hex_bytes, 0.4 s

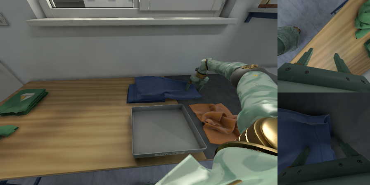R 423 475 561, -6 100 0, 100 6 7, 95. L -454 324 85, -10 98 14, -60 -18 78, 70. Base. Head -30 42. Camera 490, 0 67 74, 100 0 0

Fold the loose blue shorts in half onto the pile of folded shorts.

7FF7E480480F8067FC3F48008008008008008005E3800800800800800
